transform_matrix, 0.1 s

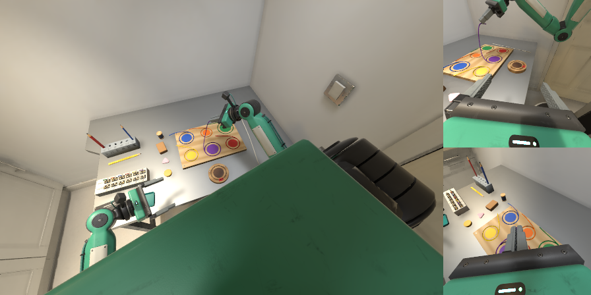R 575 -270 1010, 66 47 -59, 64 -76 10, 2. L 380 63 943, 5 -95 -32, -99 -1 -12, 110. Base. Camera 113 -37 1545, 47 -29 -84, -52 -85 0
right matrix: 0.399 0.641 0.655 0.575 0.444 -0.760 0.474 -0.270 0.802 0.102 -0.588 1.010; gripper: 0.002
left matrix: -0.113 -0.993 0.045 0.380 -0.323 -0.006 -0.946 0.063 0.939 -0.122 -0.320 0.943; gripper: 0.110
base: 0.000 0.000 0.000

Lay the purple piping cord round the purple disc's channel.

right matrix: 0.442 0.596 0.671 0.563 0.417 -0.798 0.435 -0.292 0.795 0.088 -0.601 0.989; gripper: 0.003
left matrix: -0.115 -0.992 0.046 0.380 -0.323 -0.006 -0.946 0.063 0.939 -0.123 -0.320 0.943
